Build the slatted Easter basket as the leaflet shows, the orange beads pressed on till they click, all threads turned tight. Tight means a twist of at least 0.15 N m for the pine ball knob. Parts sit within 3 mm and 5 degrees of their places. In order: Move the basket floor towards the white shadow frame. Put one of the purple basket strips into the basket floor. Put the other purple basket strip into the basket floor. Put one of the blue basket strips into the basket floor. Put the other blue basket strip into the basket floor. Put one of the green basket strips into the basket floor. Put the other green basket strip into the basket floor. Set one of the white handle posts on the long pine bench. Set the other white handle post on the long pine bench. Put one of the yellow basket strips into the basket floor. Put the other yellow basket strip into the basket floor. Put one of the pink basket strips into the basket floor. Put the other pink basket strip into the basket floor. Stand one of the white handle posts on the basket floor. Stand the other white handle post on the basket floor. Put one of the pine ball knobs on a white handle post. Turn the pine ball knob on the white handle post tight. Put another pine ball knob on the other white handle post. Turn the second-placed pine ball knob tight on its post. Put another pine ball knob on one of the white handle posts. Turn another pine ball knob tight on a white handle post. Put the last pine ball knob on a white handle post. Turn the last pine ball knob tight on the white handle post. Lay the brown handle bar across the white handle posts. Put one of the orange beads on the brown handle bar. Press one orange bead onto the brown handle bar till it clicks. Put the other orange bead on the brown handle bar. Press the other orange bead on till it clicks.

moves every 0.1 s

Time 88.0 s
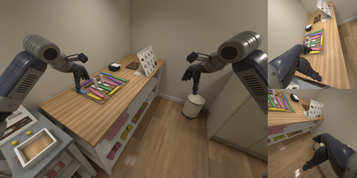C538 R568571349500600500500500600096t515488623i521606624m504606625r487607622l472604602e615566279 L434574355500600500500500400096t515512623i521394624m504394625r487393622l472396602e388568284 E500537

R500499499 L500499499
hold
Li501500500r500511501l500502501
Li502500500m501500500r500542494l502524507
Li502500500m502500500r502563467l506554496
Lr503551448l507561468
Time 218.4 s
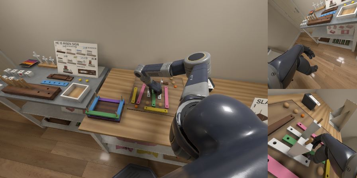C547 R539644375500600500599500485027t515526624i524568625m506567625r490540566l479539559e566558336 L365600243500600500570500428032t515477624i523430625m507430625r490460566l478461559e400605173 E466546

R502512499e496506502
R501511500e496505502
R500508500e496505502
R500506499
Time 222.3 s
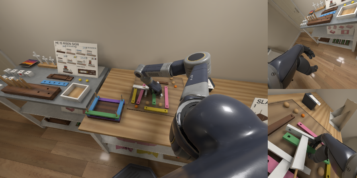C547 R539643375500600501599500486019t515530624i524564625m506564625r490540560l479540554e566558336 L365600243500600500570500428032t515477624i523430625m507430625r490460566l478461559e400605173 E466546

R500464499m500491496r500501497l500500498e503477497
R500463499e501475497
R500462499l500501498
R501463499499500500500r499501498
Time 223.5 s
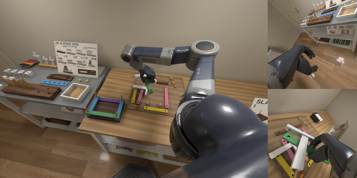C547 R517610371500600499597501525019t515530624i524564625m506564625r490542556l478541551e564547336 L365600243500600500570500428032t515477624i523430625m507430625r490460566l478461559e400605173 E466546

R442506488501468500500e465494510
R443506488500468500500e465488507
R443505488500468500500e463487505
R442505488500469501500e465493504
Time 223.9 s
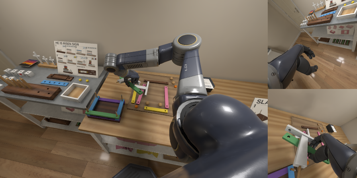C547 R495612367501600500577500564019t515530624i524564625m506564625r490542556l478541551e548542339 L365600243500600500570500428032t515477624i523430625m507430625r490460566l478461559e400605173 E466546

R442506489500469501500e467501504
R443506489500469501500e469505503
R446506489500469501500
R450507490500472501500
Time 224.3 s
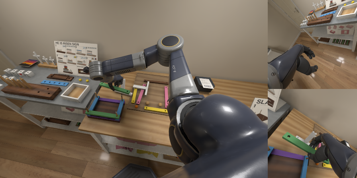C547 R469615362500600499539500592019t515530624i524564625m506564625r490542556l478541551e534544341 L365600243500600500570500428032t515477624i523430625m507430625r490460566l478461559e400605173 E466546

R462509493500479501500
R476510495500486501500
R489509497500493501500
R498506500
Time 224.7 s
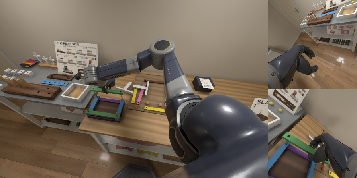C547 R457620360500600499516501599019t515530624i524564625m506564625r490542556l478541551e528547341 L365600243500600500570500428032t515477624i523430625m507430625r490460566l478461559e400605173 E466546

R502503500
hold
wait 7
R502499500
hold
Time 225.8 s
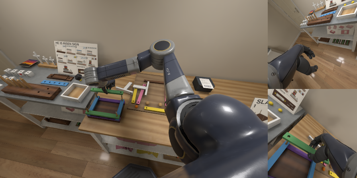C547 R457620360500600499517501599019t515530624i524564625m506564625r490542556l478541551e528548341 L365600243500600500570500428032t515477624i523430625m507430625r490460566l478461559e400605173 E466546

hold
R501500500
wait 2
R502501500501500500500
R503503500501500501500
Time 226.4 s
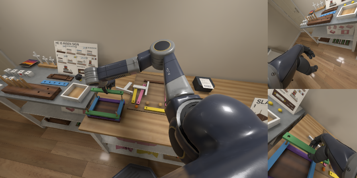C547 R457620360500600500517500599019t515530624i524564625m506564625r490542556l478541551e528548341 L365600243500600500570500428032t515477624i523430625m507430625r490460566l478461559e400605173 E466546

R503506500501500501500
R503507500501500501500
R501507499
R501506499
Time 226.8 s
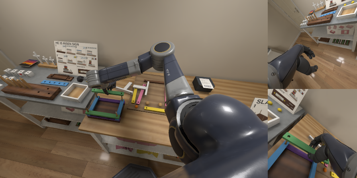C547 R457623361499600501517499599019t515530624i524564625m506564625r490542556l478541551e529550341 L365600243500600500570500428032t515477624i523430625m507430625r490460566l478461559e400605173 E466546

R501504499
R501502500
R501501500
hold
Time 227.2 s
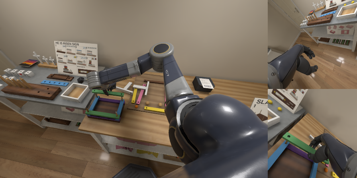C547 R457625361499600501517499599019t515530624i524564625m506564625r490542556l478541551e529551342 L365600243500600500570500428032t515477624i523430625m507430625r490460566l478461559e400605173 E466546

hold
R502501499t503524492i498487496m499489496r500501500l500501500
R502505500t503528489i497485495m499487495
R501511500t504529488i497485494
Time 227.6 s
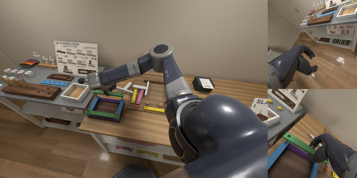C546 R458627361499600501517499599018t515530624i523563625m506563625r490542556l478542551e529552342 L365600243500600500570500428032t515477624i523430625m507430625r490460566l478461559e400605173 E466546

R501517500t504530488i497484494m499486494
R501521500e494509500
R501522500
R502519500
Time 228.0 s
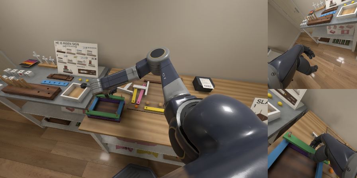C546 R458636361499600501517499599018t515530624i523563625m505563625r490543556l478542551e527556342 L365600243500600500570500428032t515477624i523430625m507430625r490460566l478461559e400605173 E466546

R501515499
R501510500
R502505500
hold
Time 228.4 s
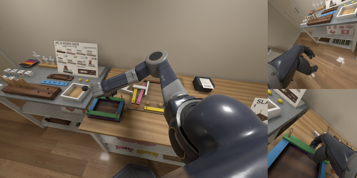C547 R457640361499600501517499599018t515530624i523563625m505563625r490543556l478542551e526559342 L365600243500600500570500428032t515477624i523430625m507430625r490460566l478461559e400605173 E466546

hold
Rt502516495i500492497m500493497
Rt500499500i500499500m500499500
Rt500499500i500502500m500501500
Rt500498500i499503500m500503500
Rt500497500i499504500m500504500
Rt500492500i500508500m500508500r500499502l500499501
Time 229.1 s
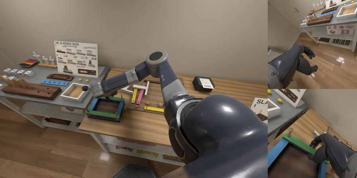C547 R458640361499600501517499599025t515527624i522567625m505567625r490543556l478542551e526559342 L365600243500600500570500428032t515477624i523430625m507430625r490460566l478461559e400605173 E466546

Rt500490500i501508500m500509500r500499504l500500503
Rt500493500i501506500m501507500l500499504
Ri501503500m501503500r500499506l501497504
Rr500499505l501498505
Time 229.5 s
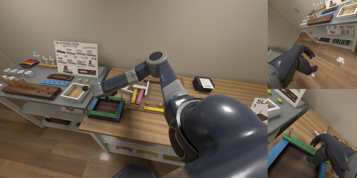C547 R458640361499600501517499599042t515518624i523575625m506575625r490541561l478540555e526559342 L365600243500600500570500428032t515477624i523430625m507430625r490460566l478461559e400605173 E466546

Rr500499505
Rr500500502
R501497499r500500502l500500501
R501492499r500500501
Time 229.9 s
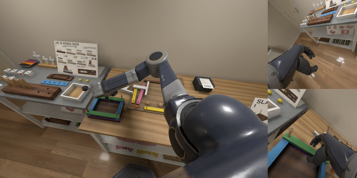C547 R458640361499600501517499599043t515518624i524575625m506575625r490540565l478539559e526559342 L365600243500600500570500428032t515477624i523430625m507430625r490460566l478461559e400605173 E466546

R502485500
R504478501e505487500
R510474502500501499500e510482500
R520473504499502497500e516483500
